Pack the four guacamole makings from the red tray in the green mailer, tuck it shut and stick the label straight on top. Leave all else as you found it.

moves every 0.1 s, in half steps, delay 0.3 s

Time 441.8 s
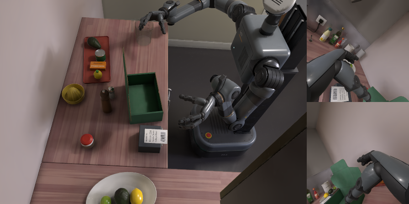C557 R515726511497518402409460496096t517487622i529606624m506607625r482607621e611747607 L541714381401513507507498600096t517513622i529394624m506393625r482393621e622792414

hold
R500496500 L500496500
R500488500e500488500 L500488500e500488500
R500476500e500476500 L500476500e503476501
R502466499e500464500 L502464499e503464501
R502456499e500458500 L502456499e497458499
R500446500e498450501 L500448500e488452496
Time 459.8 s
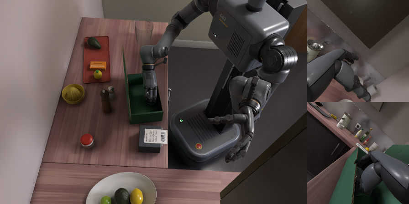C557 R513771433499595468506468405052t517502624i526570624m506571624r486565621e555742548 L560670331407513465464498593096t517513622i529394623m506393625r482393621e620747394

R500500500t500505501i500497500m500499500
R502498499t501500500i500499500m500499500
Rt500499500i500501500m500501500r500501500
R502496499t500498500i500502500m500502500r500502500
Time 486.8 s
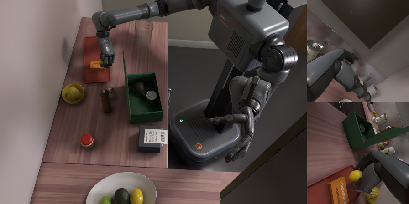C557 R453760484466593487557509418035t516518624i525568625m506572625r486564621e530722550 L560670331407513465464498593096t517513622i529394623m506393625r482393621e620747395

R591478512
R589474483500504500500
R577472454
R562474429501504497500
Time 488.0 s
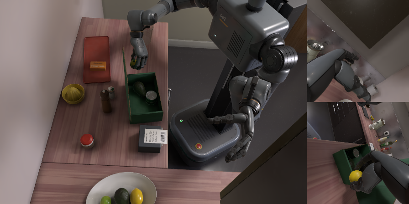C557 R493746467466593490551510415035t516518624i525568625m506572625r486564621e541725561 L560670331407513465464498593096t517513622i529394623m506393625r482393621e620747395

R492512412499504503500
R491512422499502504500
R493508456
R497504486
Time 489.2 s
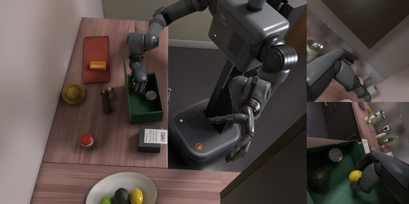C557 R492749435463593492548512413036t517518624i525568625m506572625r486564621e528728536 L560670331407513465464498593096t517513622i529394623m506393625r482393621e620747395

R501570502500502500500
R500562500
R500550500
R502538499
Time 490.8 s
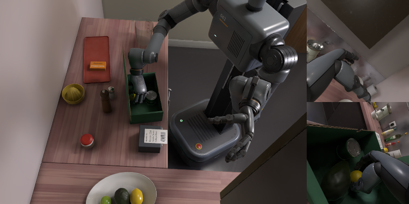C557 R493773435464593492547511412039t517516624i526570625m506574624r486566621e535734538 L560670331407513465464498593096t517513622i529394623m506393625r482393621e620747395

R500416500502500499500t500487500i502518500m500516500r499516501e478484493
R501416502t500489500i501514500m500513500r499516500e476480494
R502424512499500498500t500494500r499512500e485482505
R506438528497502497500
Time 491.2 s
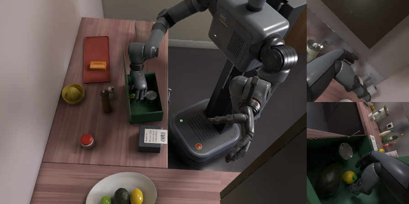C557 R493762435463593492547511412060t517507624i527584625m506584625r484580621e533732538 L560670331407513465464498593096t517513622i529394623m506393625r482393621e620747395

R513462559492506496500
R516486588489508493500
R515502601490508491500
R507508604493506492500
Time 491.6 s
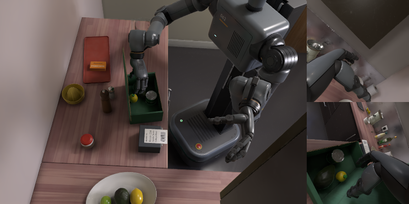C557 R494747439464593491546509412079t517499624i528594625m506595625r483595621e530729539 L560670331407513465464498593096t517513622i529394623m506393625r482393621e620747395

R500512602494504494500e568496571
R496514601495504493500e568496561
R489516601496504495500
R481520600498502494500
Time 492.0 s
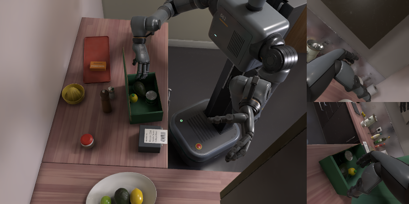C557 R496747461469594486542500409079t517499624i528594625m506595625r483595621e542728557 L560670331407513465464498593096t517513622i529394623m506393625r482393621e620747395

R471524597501502496500
R461524593501504497500
R448528580501506497500
R434530564501508497500
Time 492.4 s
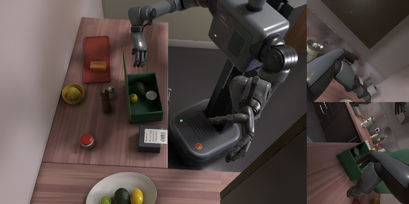C557 R493751483472595483540496408079t517499624i528594625m506595625r483595621e556727569 L561670331407513465464498593096t517513622i529394623m506393625r482393621e620747395

R416530538501512497500
R405528515503516497500
R404528492503520497500
R405526477503524497500
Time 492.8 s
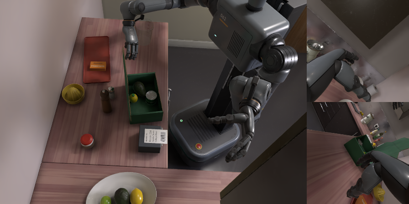C557 R480757499474595485535495407079t517499624i528594625m506595625r483595621e558725572 L561670331407513465464498593096t517513622i529394623m506393625r482393621e620747395

R408526467502526495500
R411524464502526495500
R417522464501524496500
R427520469501522496500
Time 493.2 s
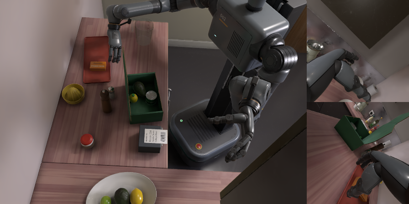C557 R459763497475596490520495402079t517499624i528594625m506595625r483595621e545725563 L560670331407513465464498593096t517513622i529394623m506393625r482393621e620747395

R458512479501514497500
hold
R501500497
hold
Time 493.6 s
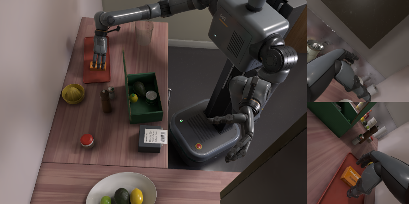C557 R443768490479598495504496400079t517499624i528594625m506595625r483595621e532725550 L560670331407513465464498593096t517513622i529394623m506393625r482393621e620747395

R499502498t500501500i500499500m500497500r500498500
R495516493501502502500t500503500i500497500m500495500r500496500
R495530491m500495500
R495536493t500503500i500497500m500495500r500496500
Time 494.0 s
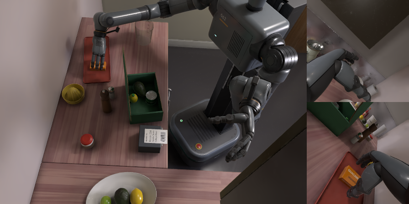C557 R443768490478598495503496400079t517499624i528594625m506595625r483595621e531724549 L561670331407513465464498593096t517513622i529394623m506393625r482393621e620747395

R495534498498500501500t500503500i500497500m500495500r500496500
R497520499i500497500m500495500r500496500
Rt500502500i500497500m500495500r500496500
Rt500503500i500497500m500495500r500496500
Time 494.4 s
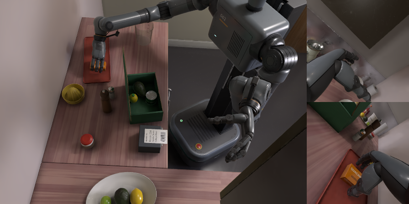C557 R441775488478597496502496400070t517502624i528591625m506588625r484590621e531726546 L560670331407513465464498593096t517513622i529394623m506393625r482393621e620747395

Ri500497500m500495500r500496500
Rt500503500i500497500m500495500r500495500
Rt500503500i500497500m500495500r500495500
Ri500497500m500495500r500495500
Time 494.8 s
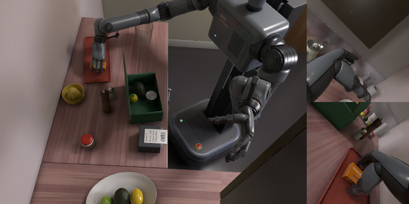C557 R441776488478597495502495400062t517505624i527587625m506582625r484585621e531726546 L560670331407513465464498593096t517513622i529394623m506393625r482393621e620747395

Rt500503500i500496500m500495500r500495500
Rt500503500i500496500m500495500r500495500
Rt500503500i500496500m500495500r500495500
Rt500499500i500495500m500500499r501494500
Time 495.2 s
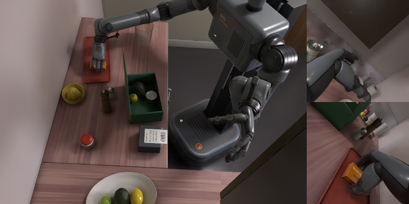C557 R441776488478597495502495400054t517508624i527583625m506575625r485579621e531726546 L560670331407513465464498593096t517513622i529394623m506393625r482393621e620747395

Ri500495500m500501500r501494500
Ri499494500r501494500
Ri499494499r500500499
Ri499494500
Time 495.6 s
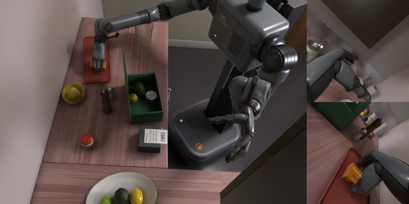C557 R441776488478597495502495400050t517509624i526578625m506573624r485572622e531726546 L560670331407513465464498593096t517513622i529394623m506393625r482393621e620747395

Ri499494500
Rt500504500i500499500m500498500
Rt500509500i500498499m500497499
Rt501513499i500496498m500497499r500499500
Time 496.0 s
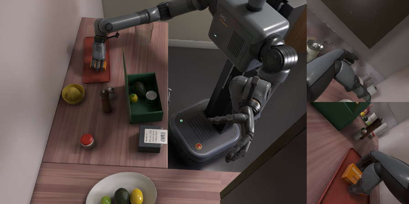C557 R441776488478597495502495400049t517507624i526571625m506574625r485571621e531726546 L560670331407513465464498593096t517513622i529394623m506393625r482393621e620747395

Rt501511499i500494498
Rt501512499i499491498m500495499
Ri499491499
hold
hold
